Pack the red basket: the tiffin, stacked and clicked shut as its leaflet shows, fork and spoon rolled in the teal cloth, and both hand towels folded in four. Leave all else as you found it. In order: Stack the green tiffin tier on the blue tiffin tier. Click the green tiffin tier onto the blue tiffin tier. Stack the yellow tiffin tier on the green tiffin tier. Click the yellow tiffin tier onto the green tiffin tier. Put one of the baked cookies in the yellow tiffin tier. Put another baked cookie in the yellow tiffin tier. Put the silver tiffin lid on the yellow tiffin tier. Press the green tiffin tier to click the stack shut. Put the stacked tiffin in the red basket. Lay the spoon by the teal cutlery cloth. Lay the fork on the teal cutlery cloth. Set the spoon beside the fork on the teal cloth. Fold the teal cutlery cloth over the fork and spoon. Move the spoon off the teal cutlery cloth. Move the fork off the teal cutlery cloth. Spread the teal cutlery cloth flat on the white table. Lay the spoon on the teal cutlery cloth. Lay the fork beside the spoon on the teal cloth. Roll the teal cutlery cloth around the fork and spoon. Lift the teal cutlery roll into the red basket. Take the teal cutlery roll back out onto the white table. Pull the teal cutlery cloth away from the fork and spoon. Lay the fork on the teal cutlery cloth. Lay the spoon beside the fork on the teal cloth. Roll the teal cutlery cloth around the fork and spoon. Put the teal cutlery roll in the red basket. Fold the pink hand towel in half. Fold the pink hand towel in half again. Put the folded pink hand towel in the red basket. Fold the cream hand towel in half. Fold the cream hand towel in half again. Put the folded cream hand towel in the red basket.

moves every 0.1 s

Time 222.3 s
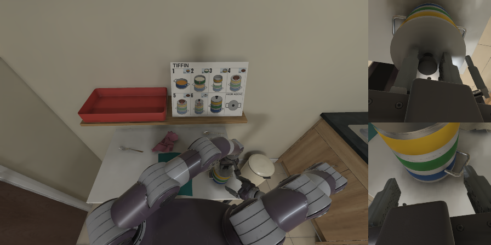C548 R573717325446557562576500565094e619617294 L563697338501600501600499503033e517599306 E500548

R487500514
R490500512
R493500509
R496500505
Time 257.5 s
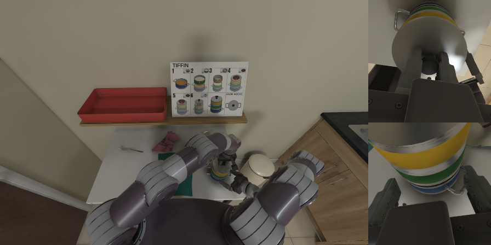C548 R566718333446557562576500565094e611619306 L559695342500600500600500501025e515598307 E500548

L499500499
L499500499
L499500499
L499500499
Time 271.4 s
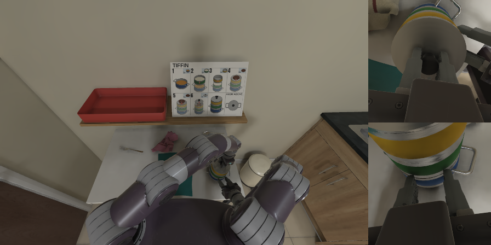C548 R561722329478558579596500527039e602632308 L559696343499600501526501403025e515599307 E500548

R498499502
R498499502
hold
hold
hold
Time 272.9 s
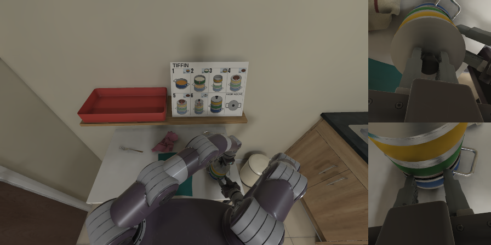C548 R561722330478558579596500527039e601631310 L559696343499600502526502403025e515599307 E500548

L500498496495499498500
L500498496495500498500
L500498496495500498500
hold
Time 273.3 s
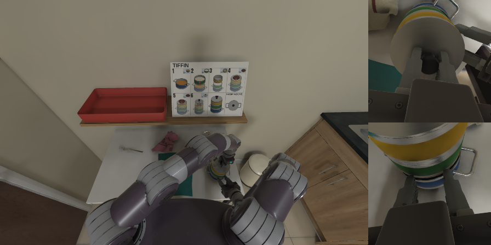C548 R561722330478558579596500527039e601631310 L559696343500600499526499403025e515600308 E500548

hold
hold
L500498495496500498500
L500498495495500498500
L500498495494500498500
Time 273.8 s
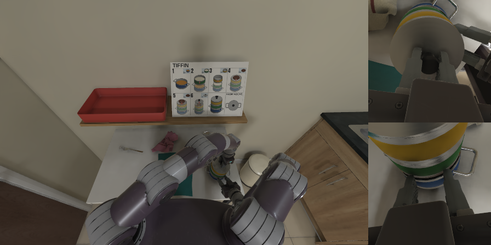C548 R561722330478558579596500527039e601631310 L560696343500600497525497403025e515600308 E500548

hold
hold
L499498495496499499500
hold
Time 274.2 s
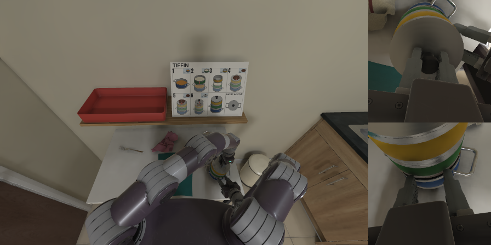C548 R561722330478558579596500527039e601631310 L560695343501600496525496403025e514600309 E500548

hold
L499499495496500498500
L499498495495500498500
L500498495494500498500
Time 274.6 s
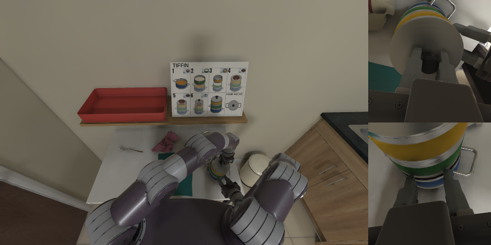C548 R561722330478558578596500527039e601631310 L559695343501600494525494403025e514600309 E500548

L500498495494499498500
hold
hold
L499498495496500499500
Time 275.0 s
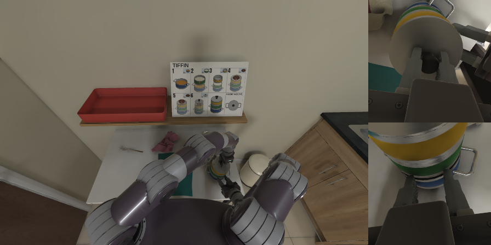C548 R561722330478558578596500527039e601631310 L560695343502600492526492404025e514601310 E500548

hold
hold
L500498495498499499500
R499499500 L500499495499499500500
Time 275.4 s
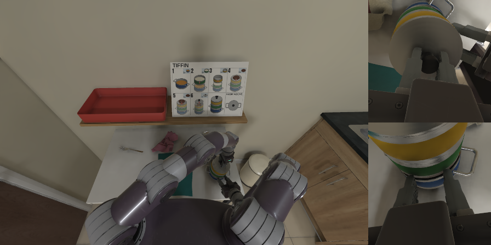C548 R561722330478558578596500527039e601631310 L560695343502600492526492404025e514601309 E500548

L499499495500499500500
R499500499
L499499496500500500500
R499499499 L499500497501500500500
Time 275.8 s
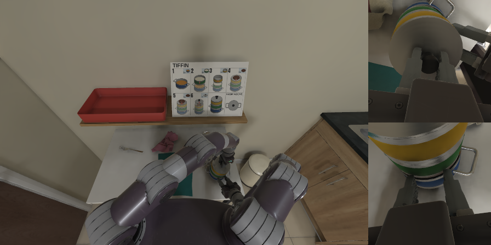C548 R561722330478558579596500527039e601632309 L560695342502600494526493404025e514600309 E500548

R499498498 L499500497502499501500
R499499498 L498500498503499501500
hold
L498501499501500500500
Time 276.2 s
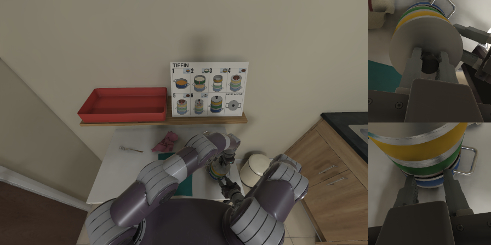C548 R561722330478558579596500527039e602632309 L560695342501600497527497404025e515599308 E500548

hold
hold
L499500498
hold
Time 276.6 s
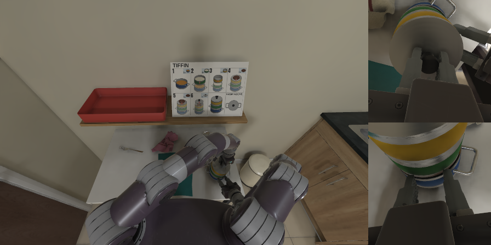C548 R561722330478558579596500527039e602632309 L560695342501600497527497404025e515599308 E500548

hold
R499499498 L498501499
R500499497 L498501500500500500506
R500499496
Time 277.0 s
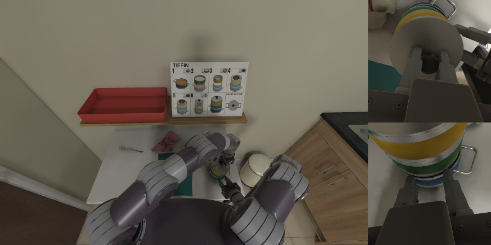C548 R561722329478558579596500527039e602632308 L560695342501600497527497404025e515599308 E500548

R500499496500500500503 L499501499501500500510
R500499495 L499501499501500500506
R500498495500500500516 L499500500500500500500
R500498495 L498500500500500500505
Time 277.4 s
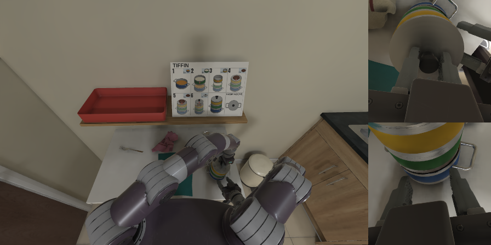C548 R562722328478558579596500527058e604632306 L560696343501600497527497404031e515600308 E500548

R501498495500500500516 L499500501500500500510
R501498494 L499500501
R501497493500500500516 L499499501500500500505
R501497493 L498498501
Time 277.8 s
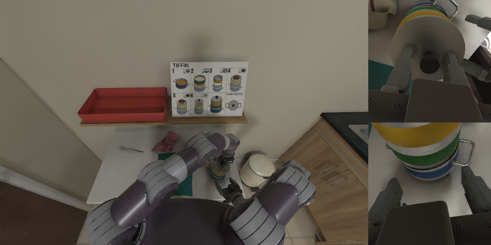C548 R562722326478558579596500527090e607632302 L559696343500600497527497404046e515600309 E500548

R501497493
R500497495
hold
hold
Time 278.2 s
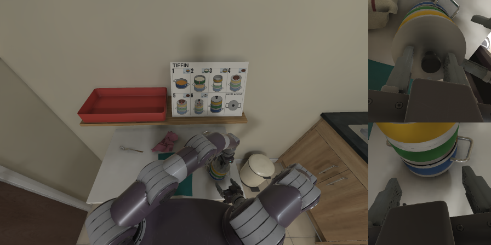C548 R563721324478558578596500527090e609631299 L559696344500600497527497404046e514600309 E500548

hold
hold
L500500499502500501494
L500501498503500502488
R499499499 L500501498504501503500
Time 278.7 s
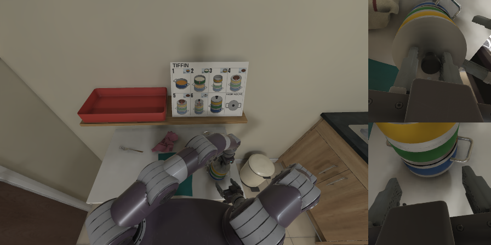C548 R563721324478558578596500527090e609631299 L559696343499600499528500404034e515600308 E500548

L500502498504501504500
hold
hold
hold
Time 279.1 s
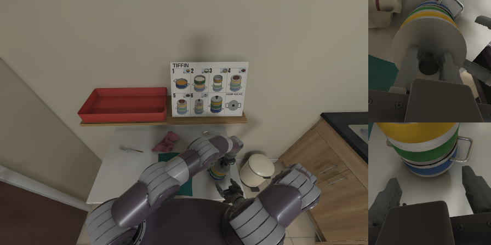C548 R563721324478558579596500527090e609631299 L560696343495600503527504404034e516601307 E500548

L499501499500500500466
hold
hold
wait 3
L498500499
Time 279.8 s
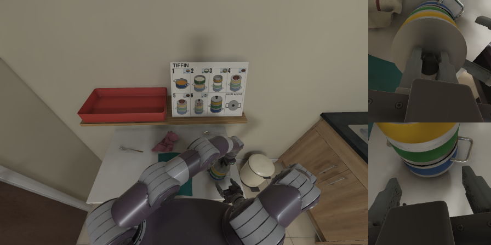C548 R563721324478558579596500527090e609631299 L560696344495600504527505404025e517601307 E500548

L498498499
L498495499
L498491498499500499500
L498487499499500498500
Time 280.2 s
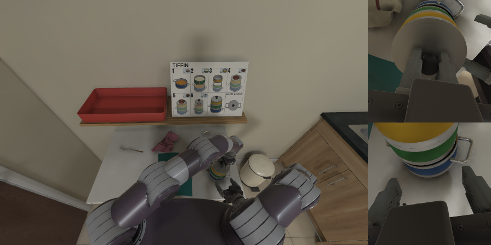C548 R563721324478558578596500527090e609631299 L559696343495600503527504404025e516600306 E500548

L498485499499500498500
L498482499498500498500
L499481500498500497500
L499484501
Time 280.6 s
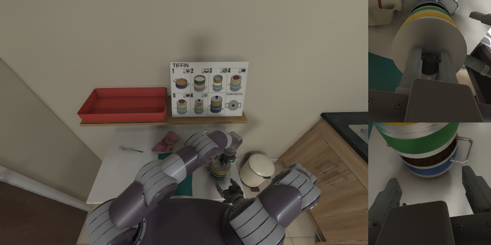C548 R563721324478558579596500527090e609631299 L559690343498600500527501404025e514594307 E500548

L498488500500500499500
L499491499
L499495499
hold
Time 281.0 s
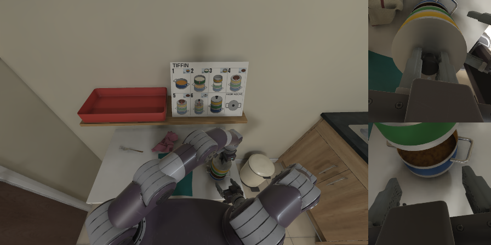C548 R563721324478558579596500527090e609631299 L559686343500600500527500404025e513592307 E500548

hold
hold
L499500499
L499502498
L500505498
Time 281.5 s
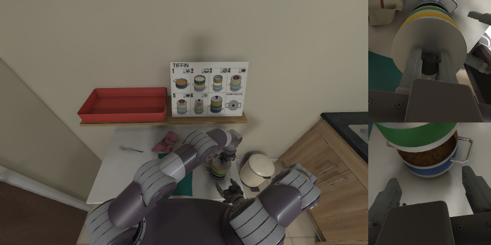C548 R563721324478558578596500527090e609631299 L559687343500600500527500404025e513592307 E500548

L500508498
L500509499
L499509499
L499506499
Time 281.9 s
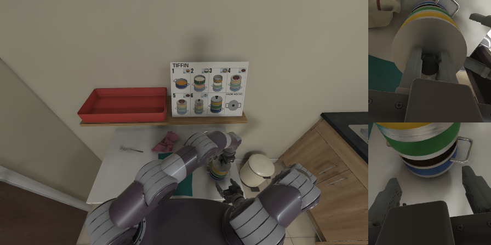C548 R563721324478558578596500527090e609631299 L559692343500600500527500404025e514596307 E500548

L499503498
L499501498
hold
hold
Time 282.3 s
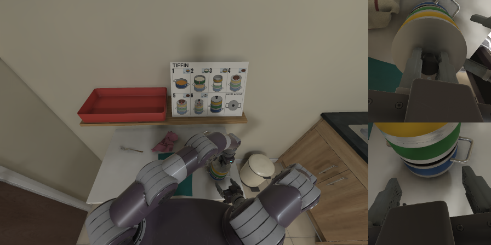C548 R563721324478558578596500527090e609631299 L559694343500600500527500404025e514597307 E500548

hold
L499497499
hold
L499497499
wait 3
L498499499
L498500500
L498501500
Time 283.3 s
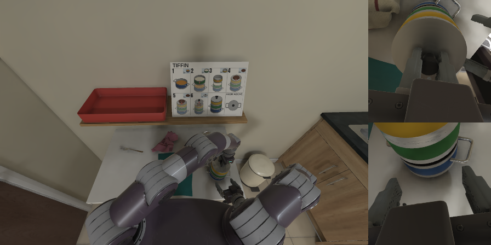C548 R563721324478558578596500527090e609631299 L559694343500600500527500404025e514598308 E500548

L499501500
L499501499
L499500499
L499500499
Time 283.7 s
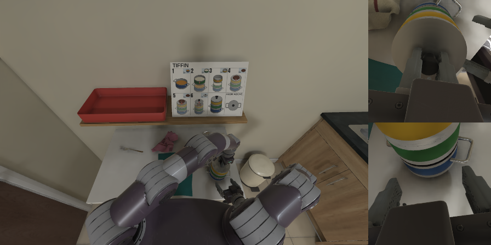C548 R563721324478558578596500527090e609631299 L559696344500600500527500404025e514599308 E500548

L499500499
L499500499
L499500499
L499500499
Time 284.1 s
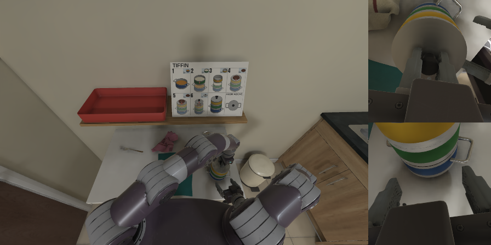C548 R563721324478558578596500527090e609631299 L559697344500600500527500404025e515600308 E500548

L499500499
L499501499500499500500
L499497499500500500500
hold
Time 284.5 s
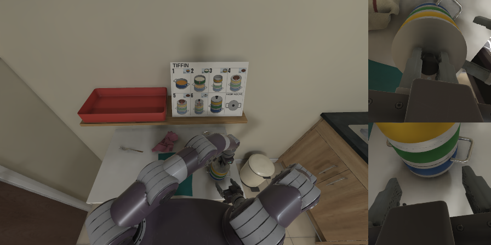C548 R563721324478558578596500527090e609631299 L559697344500600500527500404025e515600308 E500548

L499498499
hold
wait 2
L499498499500499500500
hold
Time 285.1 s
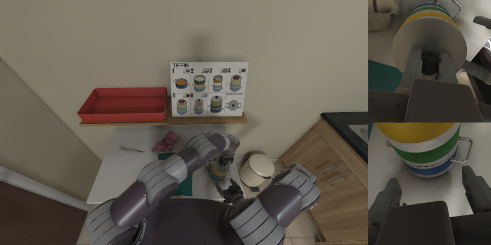C548 R563721324478558578596500527090e609631299 L559697344500600500527500404025e515600308 E500548

L499499499
hold
hold
hold
hold
hold
hold
L499500499
hold
hold
L499501499
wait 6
L498502498
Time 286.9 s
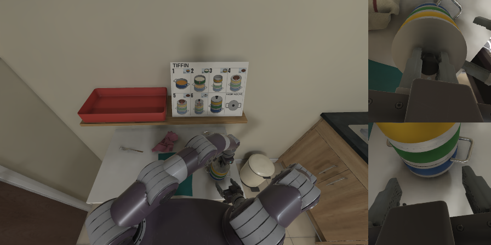C548 R563721324478558579596500527090e609631299 L559697344500600500528500404025e515600308 E500548

hold
hold
L499503499
hold
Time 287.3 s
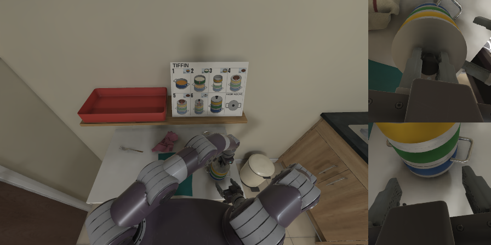C548 R563721324478558579596500527090e609631299 L559697344500600500528500404025e515600308 E500548

hold
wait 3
L498504498
hold
hold
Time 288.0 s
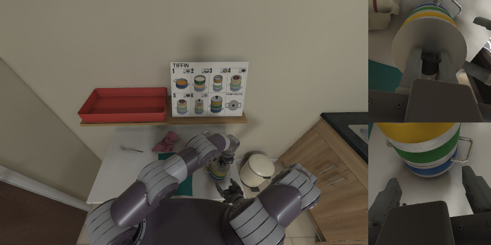C548 R563721324478558579596500527090e609631299 L559697344500600500528500404025e515600308 E500548

hold
hold
hold
hold
hold
L498505499
hold
hold
L498506499
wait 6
L498507498
hold
hold
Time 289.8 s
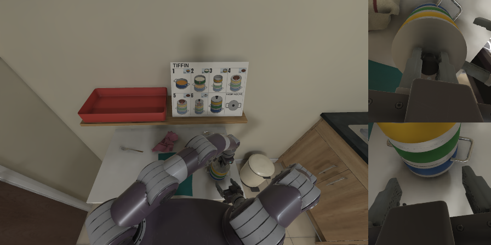C548 R563721324478558579596500527090e609631299 L560697344500600500528500404025e515601309 E500548

hold
hold
L497507499
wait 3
L497508498
hold
hold
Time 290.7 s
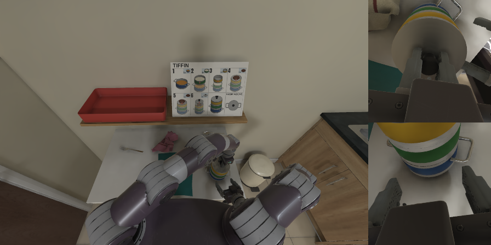C548 R563721324478558579596500527090e609631299 L559697344501600500528500404025e515600309 E500548

hold
L497509499
hold
hold
hold
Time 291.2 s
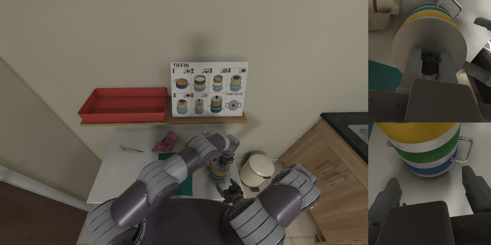C548 R563721324478558579596500527090e610631299 L559697344501600500528500404025e515601309 E500548

hold
hold
L497509498
hold
L497510498
hold
hold
hold
hold
hold
L497511498
hold
L497512498
hold
L497513498
hold
hold
hold
hold
hold
L496514498
L496515498
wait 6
L496513498
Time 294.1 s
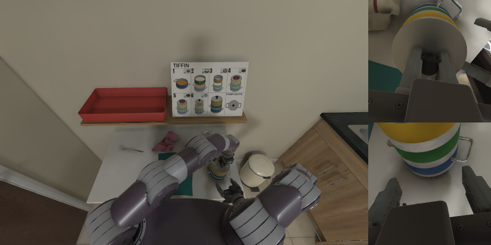C548 R564721324478558579596500527090e610631300 L560697345501600500528500404025e515601309 E500548

L497511498
L497509498
L497508498
hold
L497507498
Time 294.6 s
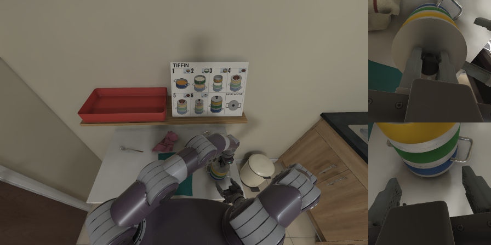C548 R563721324478558579596500527090e609631299 L559697344501600500528500404025e515600309 E500548

hold
hold
hold
L497506498
L498504499
L498503499
L498501499
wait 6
L498500498
L498499498
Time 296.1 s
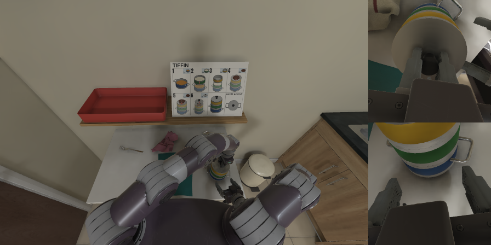C548 R563721324478558579596500527090e609631299 L559697344501600500528500404025e515600308 E500548

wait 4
L499499499
hold
hold
hold
L499498499
hold
hold
L499498498
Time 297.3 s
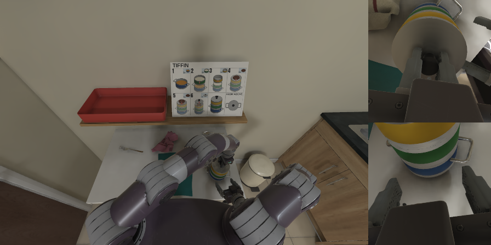C548 R563721324478558578596500527090e609631299 L559697344500600500528500404025e514600308 E500548

hold
hold
hold
hold
L499497499
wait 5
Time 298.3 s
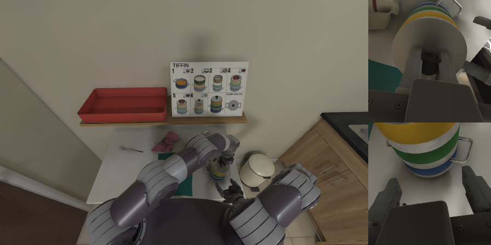C548 R563721324478558578596500527090e609631299 L559697343500600500528500404025e515600308 E500548

hold
hold
L499498498
hold
hold
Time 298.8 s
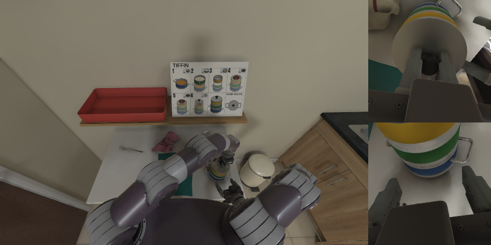C548 R563721324478558578596500527090e609631299 L559697343500600500528500404025e515600308 E500548

L499495499
L499492499
L499490499500501500500
L499490499
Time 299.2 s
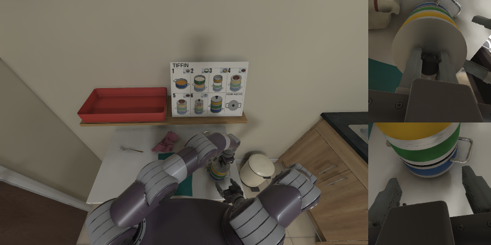C548 R563721324478558578596500527090e609631299 L559695343500600500528500404025e514598308 E500548

L499490499
L499491499
L499493499
hold
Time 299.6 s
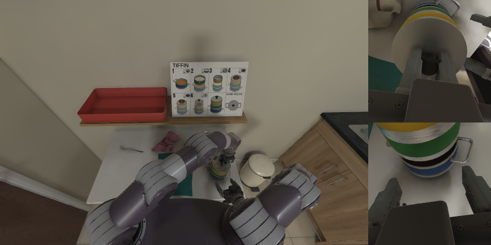C548 R563721324478558578596500527090e609631299 L559692343500600500527500404025e514596307 E500548

hold
hold
L499499499
L499501499
L499503499
